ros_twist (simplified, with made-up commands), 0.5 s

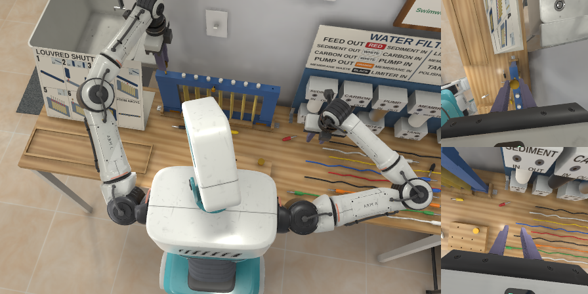R 364 -331 985, 16 -1 -99, -10 -100 0, 34. L 563 211 1102, 0 0 -100, 99 -10 0, 26. Base. Camera -210 -33 2106, 42 2 -91, 6 -100 0

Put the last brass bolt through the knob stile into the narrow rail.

right_twist: {linear: {x: 0.000, y: 0.000, z: 0.000}, angular: {x: 0.00, y: 0.00, z: 0.00}}
right_gripper: {position: 0.034}
left_twist: {linear: {x: 0.000, y: 0.000, z: -0.015}, angular: {x: 0.00, y: 0.00, z: 0.00}}
left_gripper: {position: 0.014}
cmd_vel: {linear: {x: 0.000, y: 0.000}, angular: {z: 0.000}}
